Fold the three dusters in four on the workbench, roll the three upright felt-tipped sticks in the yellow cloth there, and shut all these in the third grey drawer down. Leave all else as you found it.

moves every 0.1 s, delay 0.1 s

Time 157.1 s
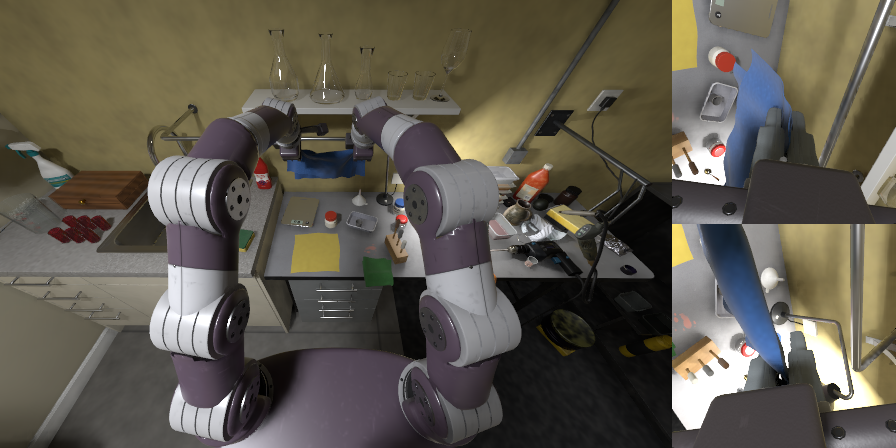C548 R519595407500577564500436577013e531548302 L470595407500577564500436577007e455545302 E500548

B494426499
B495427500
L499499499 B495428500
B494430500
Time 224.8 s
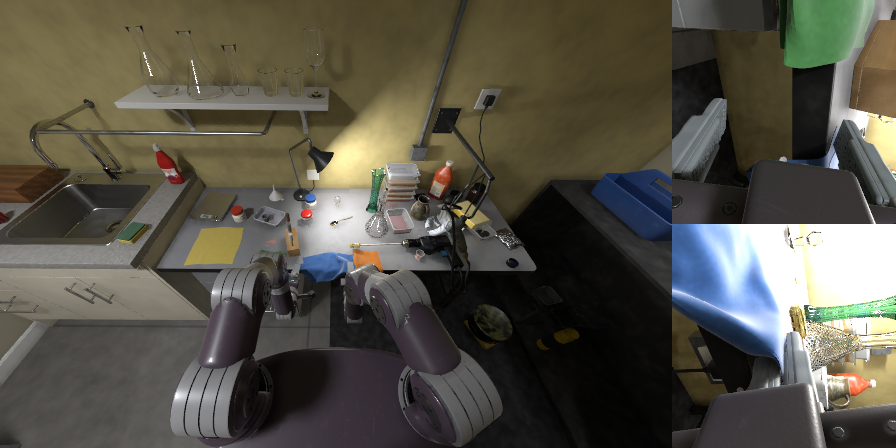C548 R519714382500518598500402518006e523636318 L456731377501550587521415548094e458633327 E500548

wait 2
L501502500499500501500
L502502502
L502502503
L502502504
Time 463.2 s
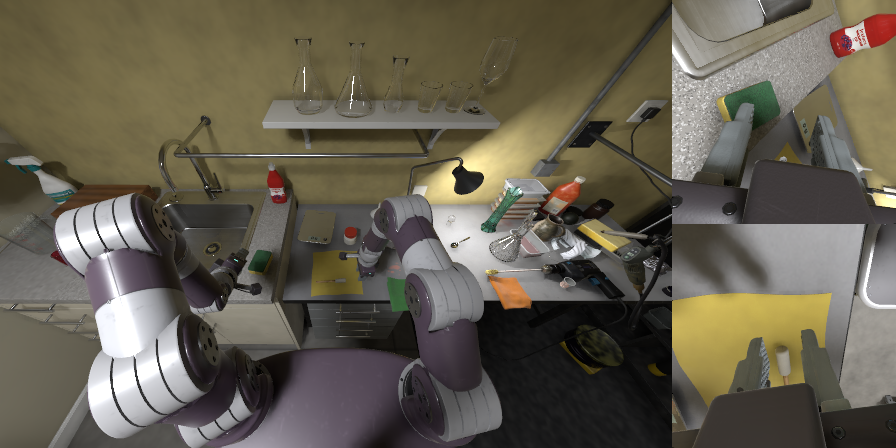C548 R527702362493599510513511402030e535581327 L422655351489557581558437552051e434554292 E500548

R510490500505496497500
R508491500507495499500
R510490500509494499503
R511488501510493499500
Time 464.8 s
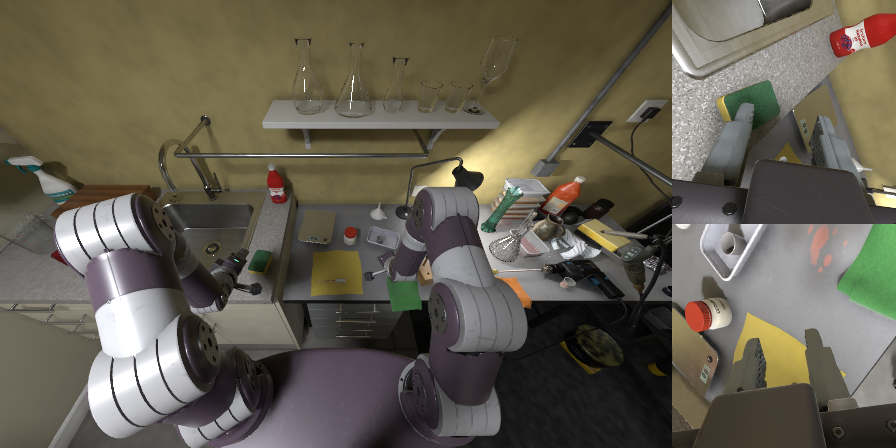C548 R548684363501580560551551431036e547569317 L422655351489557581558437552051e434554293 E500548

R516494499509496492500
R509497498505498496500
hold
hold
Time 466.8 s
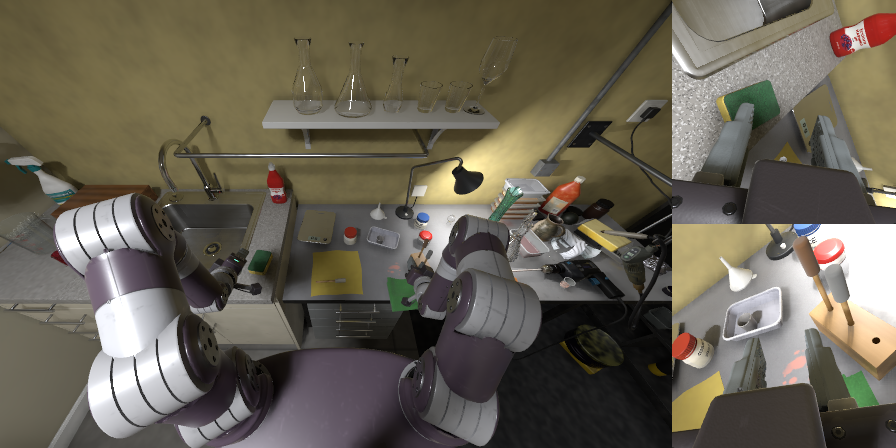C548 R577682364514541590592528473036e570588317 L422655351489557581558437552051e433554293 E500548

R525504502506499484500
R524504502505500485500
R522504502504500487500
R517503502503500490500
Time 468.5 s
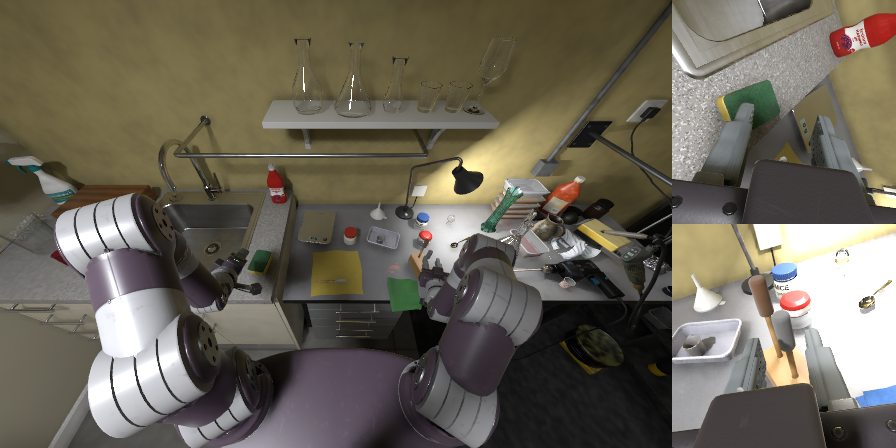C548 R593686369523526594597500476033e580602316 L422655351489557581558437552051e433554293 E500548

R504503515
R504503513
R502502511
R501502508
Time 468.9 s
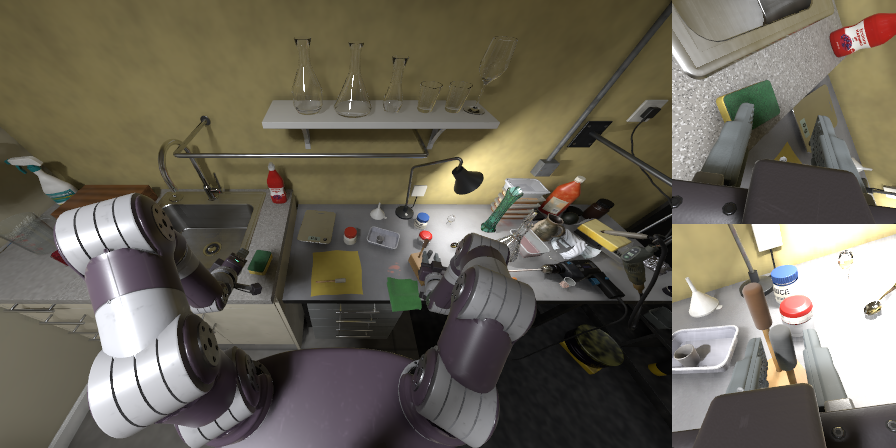C548 R595688376523525594597500476033e579605318 L422655351489557581558437552051e433554292 E500548

R501500504
hold
R500499499
hold
R500499499500500500495
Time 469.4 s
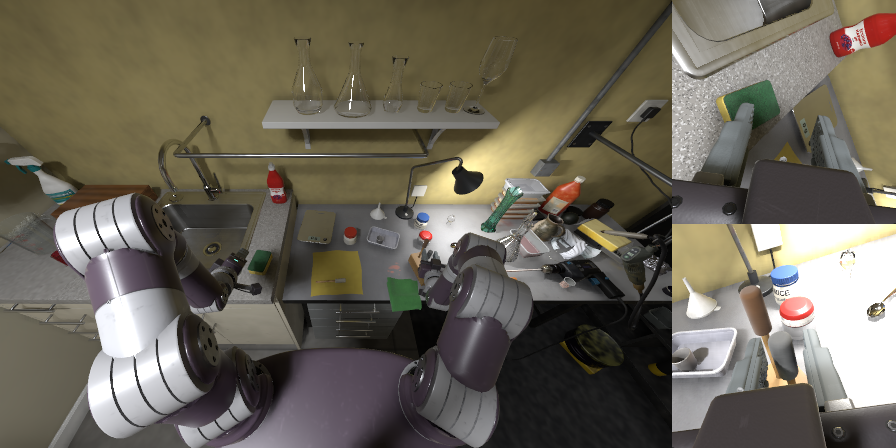C548 R595689379523526594597500476033e579605319 L422655351489557581558437552051e433554293 E500548

hold
hold
R500499499500500500495
hold
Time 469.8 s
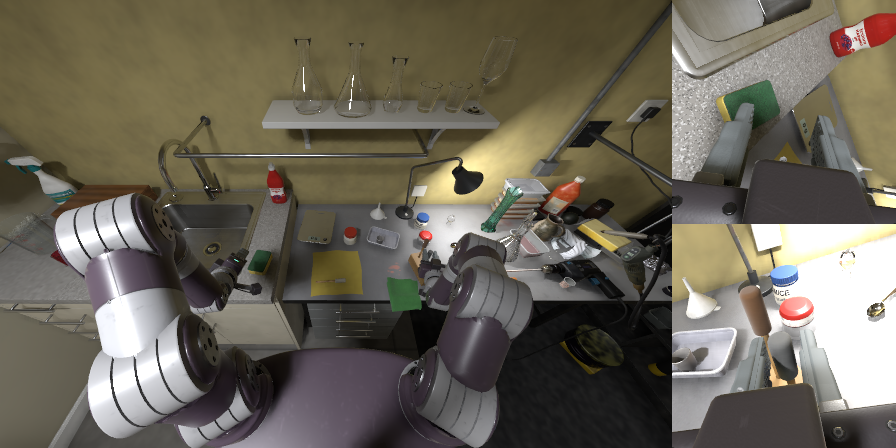C548 R595689379523526594597500476023e579605319 L422655351489557581558437552051e433554293 E500548

R499499499500500500495
hold
R500499499500500500495
hold
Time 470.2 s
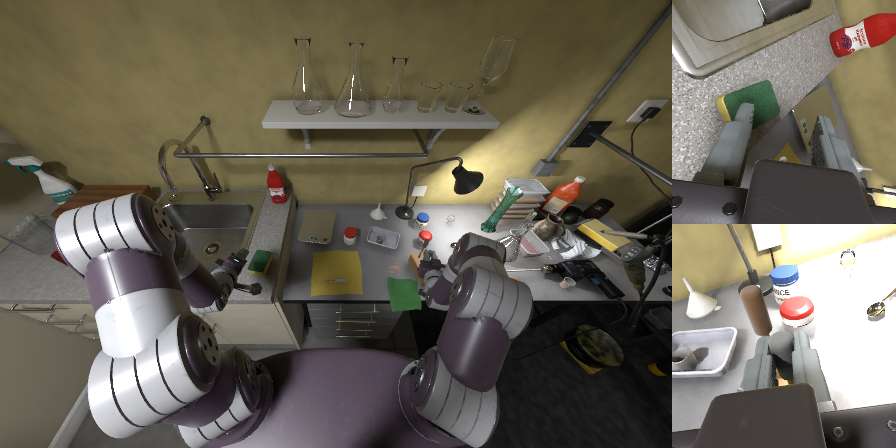C548 R595689379523526594597500476017e579605319 L422655351489557581558437552051e433554293 E500548

R500499499500500500495
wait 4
R499499499
hold
hold
hold
R500497499
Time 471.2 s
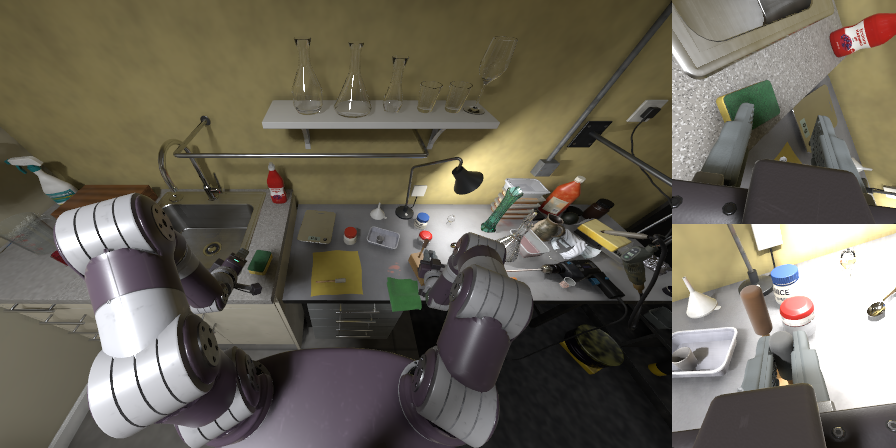C548 R595689379523526594597500476017e579605319 L422655351489557581558437552051e433554293 E500548

R500494499
R499491499
R499488499
R500486499
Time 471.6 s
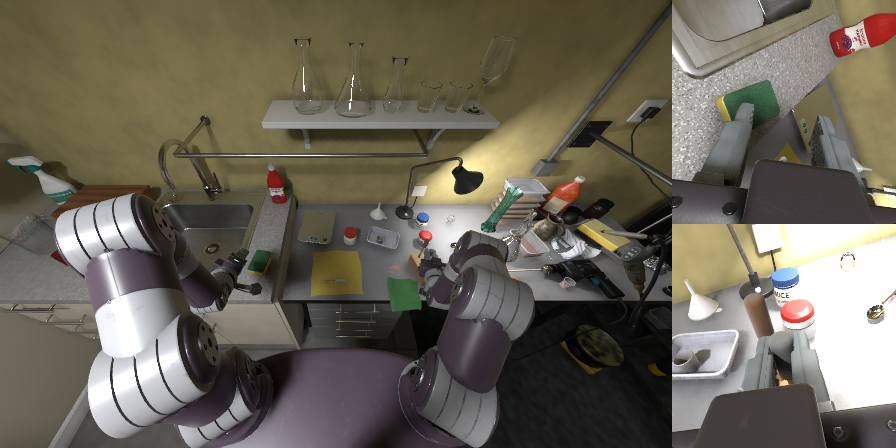C548 R595686379523526594597500476017e578603319 L422655351489557581558437552051e433554292 E500548

R500485499
R500485500
R500486500
R500485499
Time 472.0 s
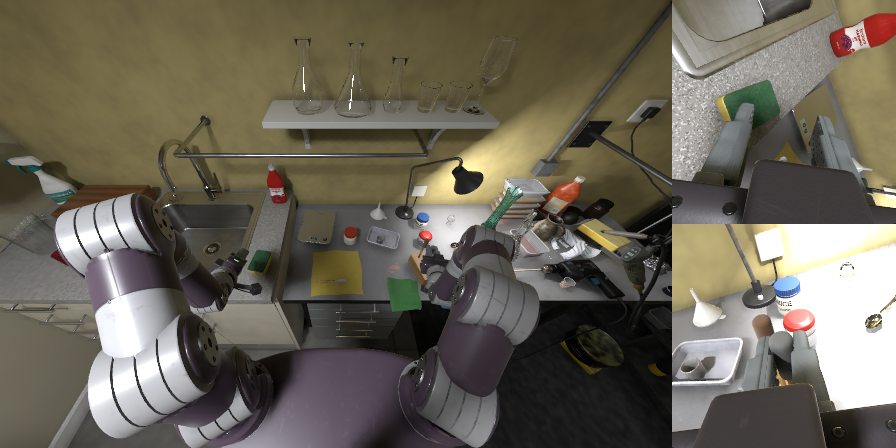C548 R595680379523526594597500476017e578597318 L422655351489557581558437552051e433554293 E500548

R500485499
R500487499
R499488499
R500490500
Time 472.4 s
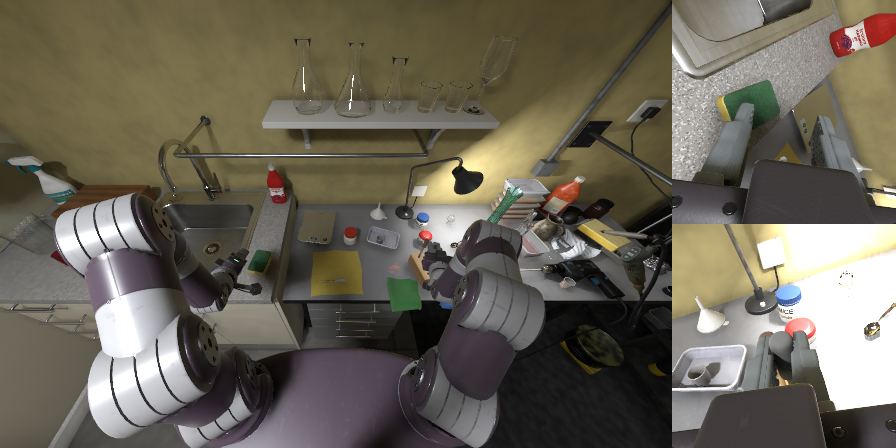C548 R595675379523526594597500476017e577592316 L422655351489557581558437552051e433554293 E500548

R500493500
hold
R500498499
hold
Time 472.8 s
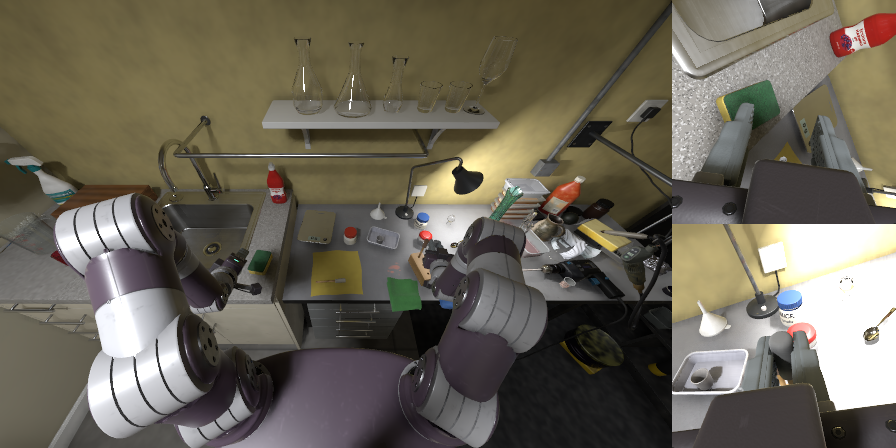C548 R595672379523526594597500476017e577589316 L422655351489557581558437552051e433554293 E500548

hold
R494499497500501502500
R488500494499501506500
R482500492498502509500
R477500491497502511500
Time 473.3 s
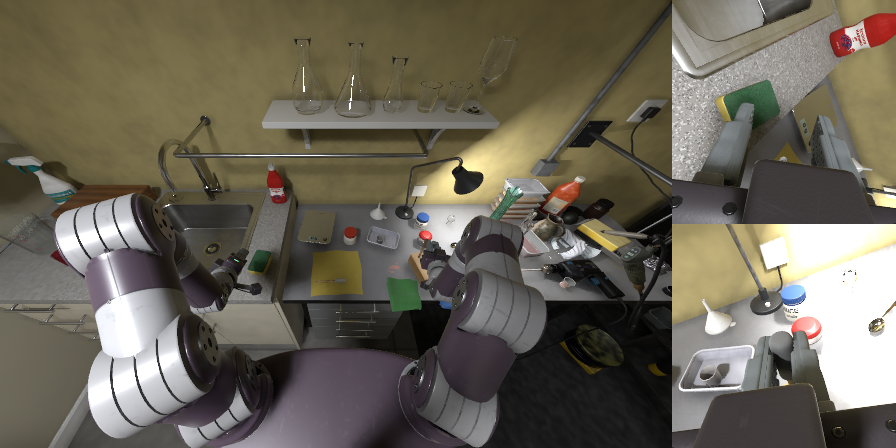C548 R592673377523529593597506475017e575588316 L422655351489557581558437552051e433554293 E500548

R474501489496502513500
R472502489495503515500
R471502489495503515500
R472502489494503515500
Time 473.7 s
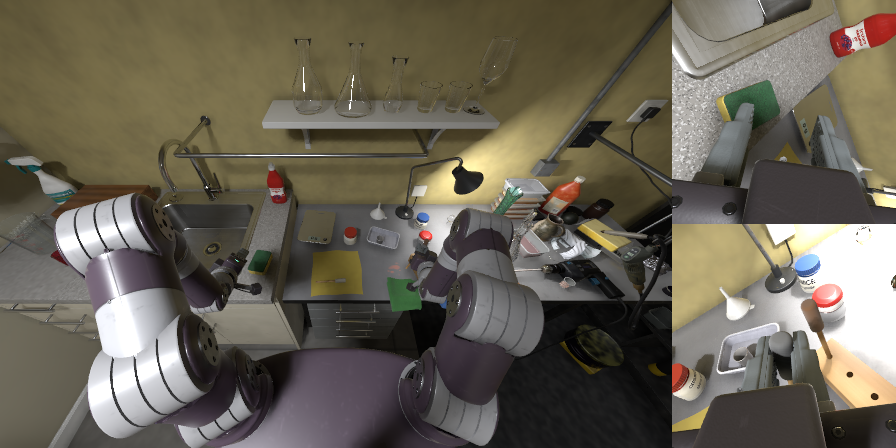C548 R580673373520539590592524470017e568583316 L422655351489557581558437552051e433554293 E500548

R473502489494504514500
R474502490494504514500
R474503491493503513500
R475503492493503513500
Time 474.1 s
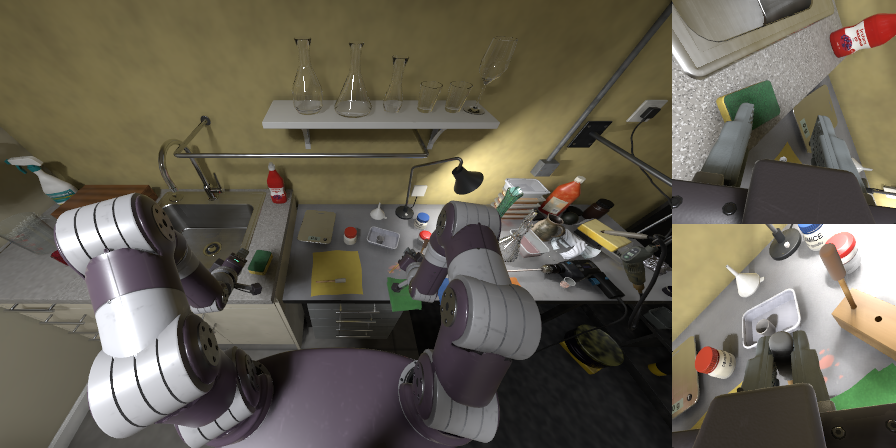C548 R568675369515550585583540462017e559577316 L422655351489557581558437552051e433554293 E500548

R477503493493504513500
R477503493492503513500
R478503494491503512500
R480503496491503511500
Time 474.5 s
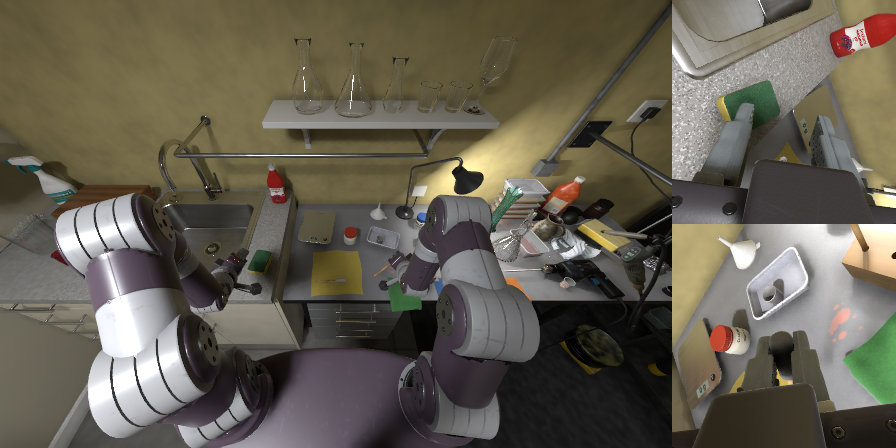C548 R558676366509562578572550452017e552572315 L422655351489557581558437552051e434554293 E500548

R481503497491504510500
R481504497490504510500
R482505497490504510500
R483506496490504509500
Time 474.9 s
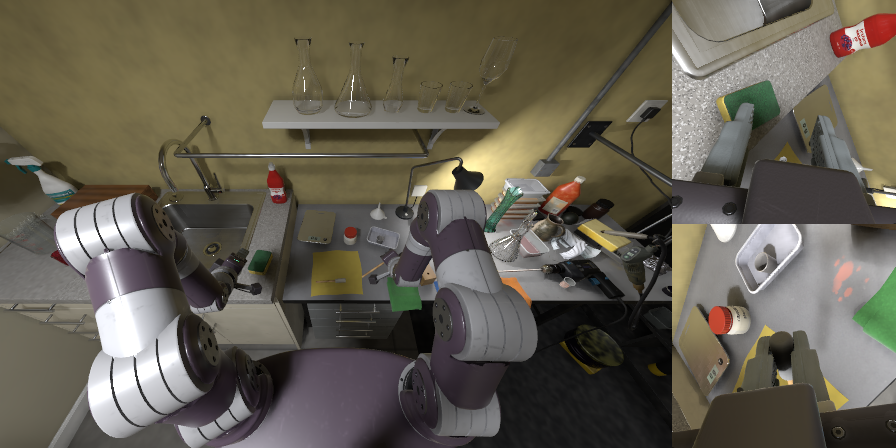C548 R549679366503573568560553440017e547568314 L422655351489557581558437552051e434554293 E500548

R483507496489505508500
R484508497489506507500
R484509497489506507500
R485509497488506506500
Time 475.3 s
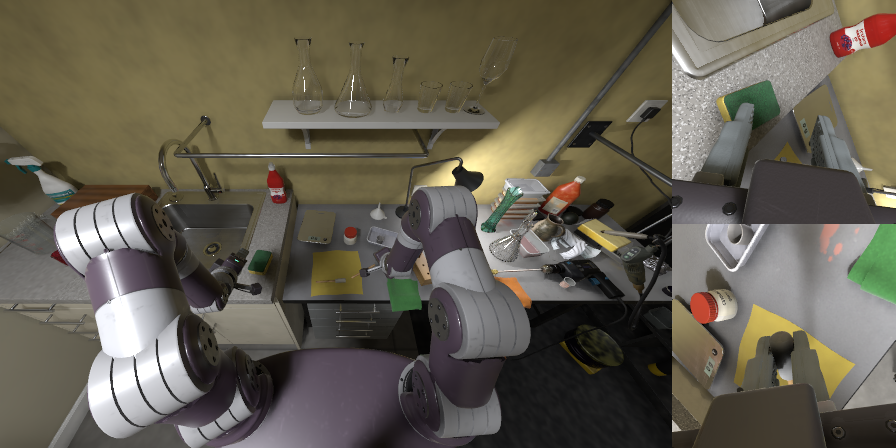C548 R542682365499583555548549427017e543567315 L422655351489557581558437552051e434554293 E500548

R486510496488506505500
R486511496488506505500
R487512497488507504500
R488512497488508503500
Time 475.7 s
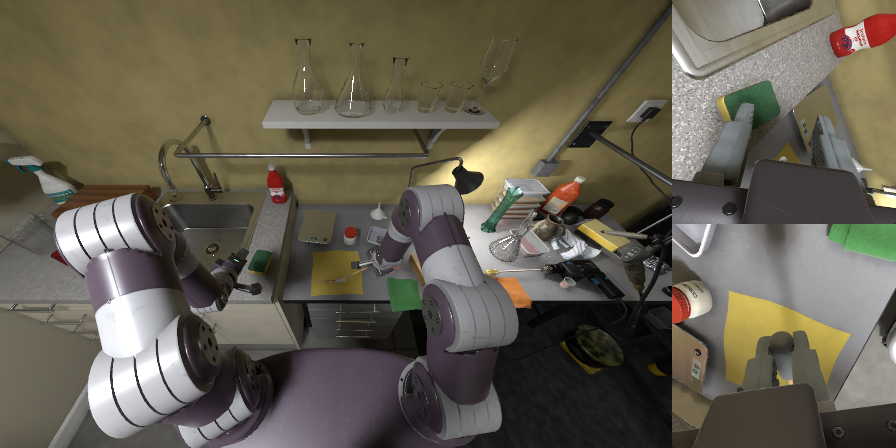C548 R535688364497592539537537415017e540568317 L422655351489557581558437552051e434554293 E500548

R489511497488507503500e492507514 Le500500499
R490511498489507502500
R491511498490507501500
R492511497490507500500
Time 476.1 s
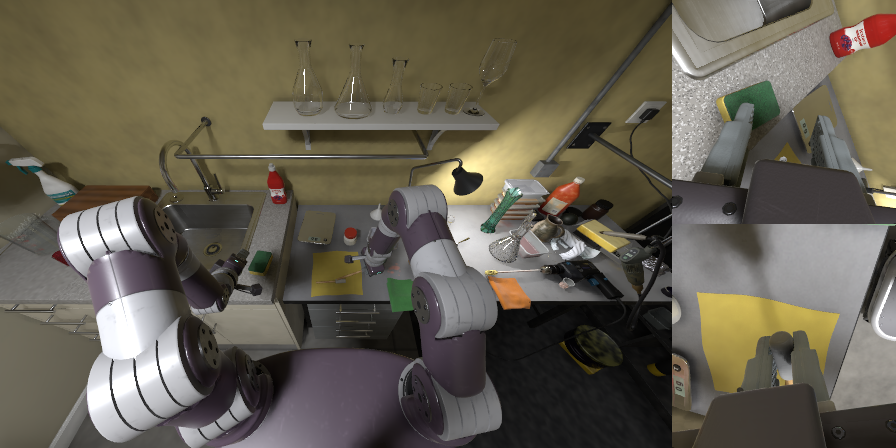C548 R531694363497597522526522406017e537573323 L422656351489557581558437552051e434555292 E500548

R494508497491506500500
R496506498494505500500
R494510499495504502500
R491516498496504506500
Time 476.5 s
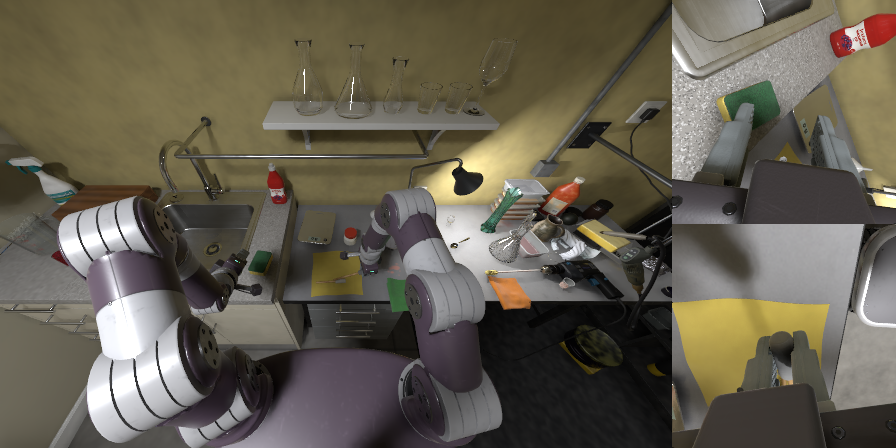C548 R528698362498599511517511402017e534577326 L422656351489557581558437552051e434555292 E500548

R489520498496505508500
R488520498496505509500
R487519498497505509500
R488520498497505509500
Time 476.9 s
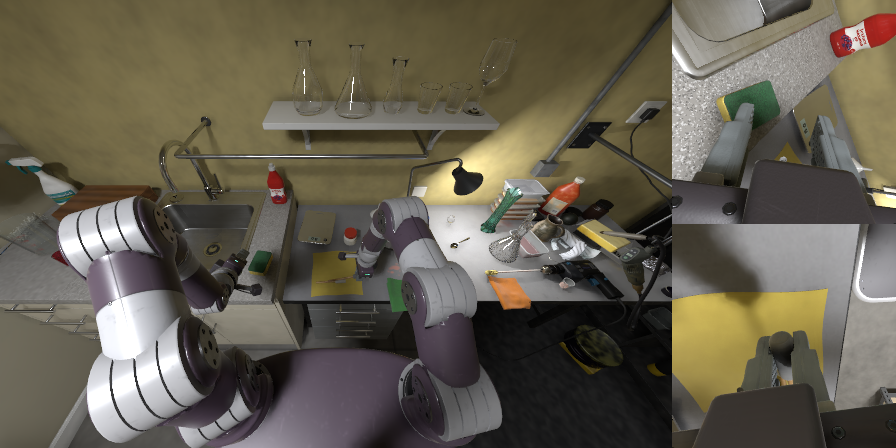C548 R523707361487599504509505401017e534586329 L422656351489557581558437552051e434555292 E500548

R488520498496505509500
R489519499497505509500
R493518499498504506500
R497516499
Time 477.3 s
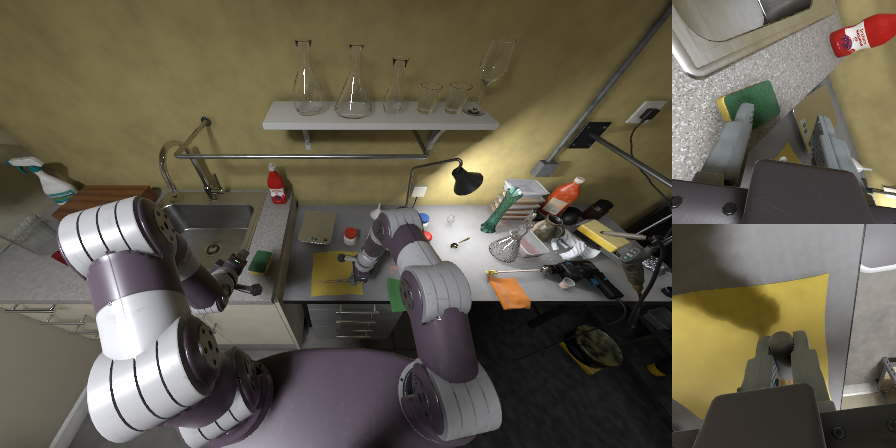C548 R518716361476597500501500400017e535596332 L422656350489557581558437552051e434555292 E500548

R500512499
R501508499
R501505499
R501503499
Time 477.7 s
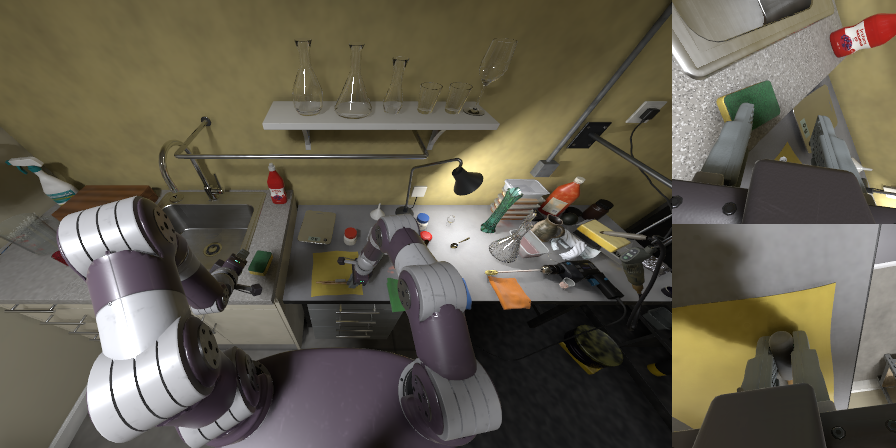C548 R517721361475597500500500400017e536602332 L422656350489557581558437552051e434555292 E500548

hold
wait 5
R501500499
hold
hold
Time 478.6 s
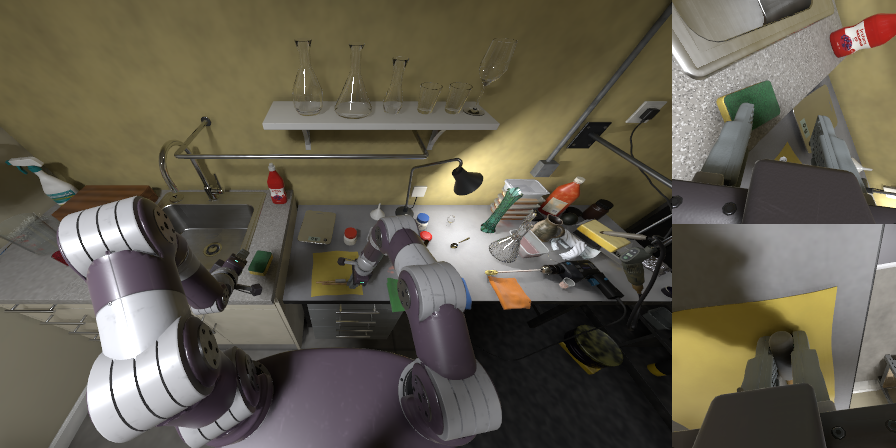C548 R517722361475597500500500400017e536603333 L422656351489557581558437552051e434555292 E500548

R501499499500500501515
R501499499500500501508
R500499500500500500500
R500499499500500500495
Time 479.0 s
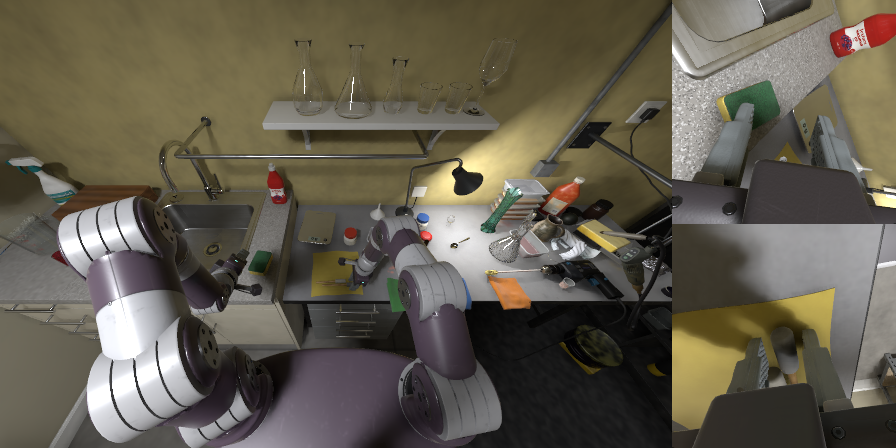C548 R518722361474597500500500400032e536603333 L422656351489557581558437552051e434555292 E500548

hold
R501499499500500500497
hold
hold
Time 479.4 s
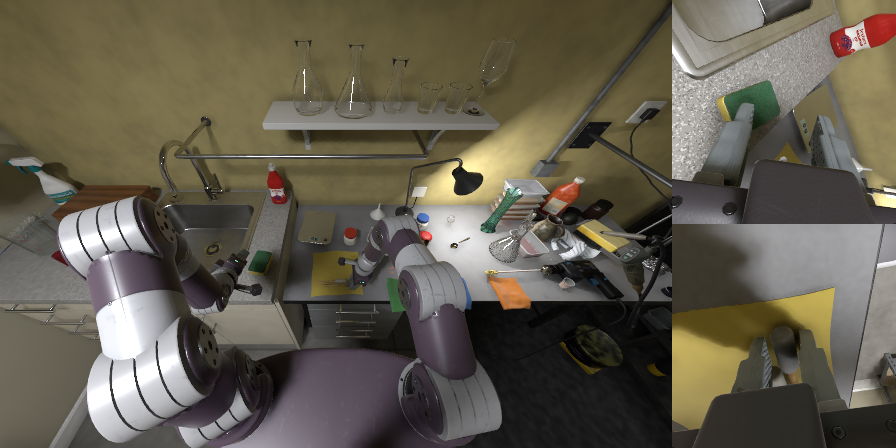C548 R517722361474597500500500400024e536603333 L422656351489557581558437552051e434555292 E500548

hold
R500486499501500499500
R501474500502499498504
R505470500504496495500
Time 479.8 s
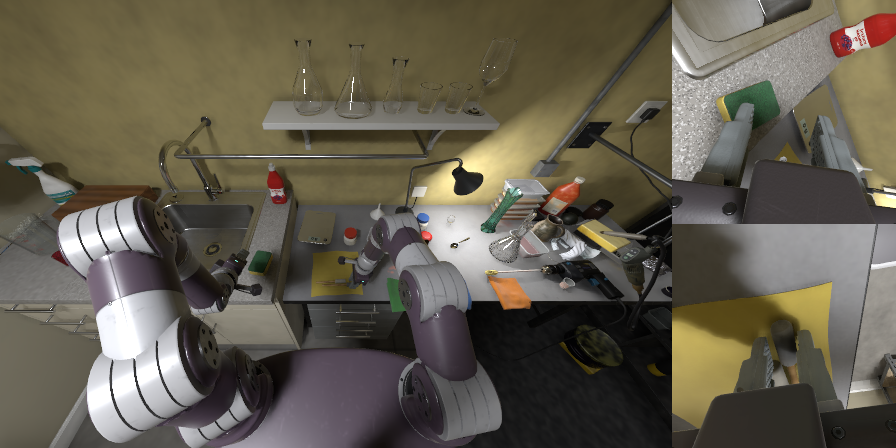C548 R517718361475597501500501400024e536601332 L422656350489557581558437552051e434555292 E500548

R510472500505494491505
R515473501506494489500
R519475501507494489506
R525476501507494489500
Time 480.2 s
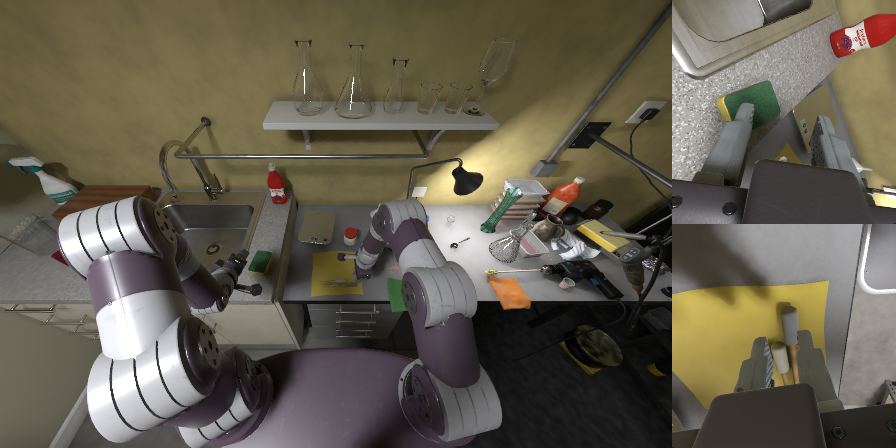C548 R523707362487599507509509401029e534588329 L422656351489557581558437552051e434555292 E500548

R527477501506494490500
R519484500506495494500
R511490498506496497500
R509491497507495499500
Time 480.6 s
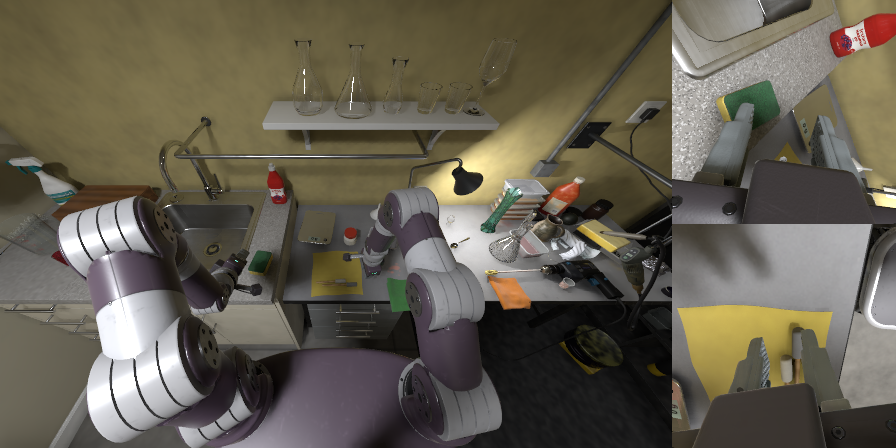C548 R531699362497599516518517403030e536578327 L422656351489557581558437552051e434555292 E500548

R510488498509494499503
R511487497510493499500
R512488497510493498500
R513488498511493497500
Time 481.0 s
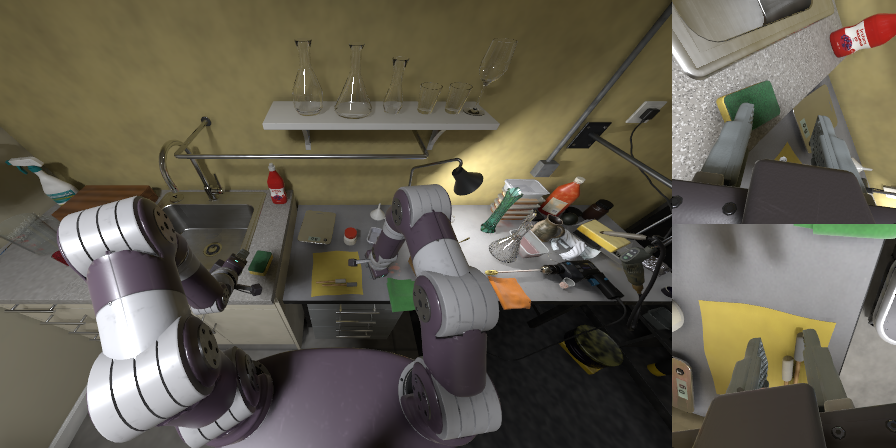C548 R535694361497595530528529409033e539573323 L422656351489557581558437552051e434555292 E500548

R514488498512493496500
R512490498510495497500
R507495499505497498500
hold
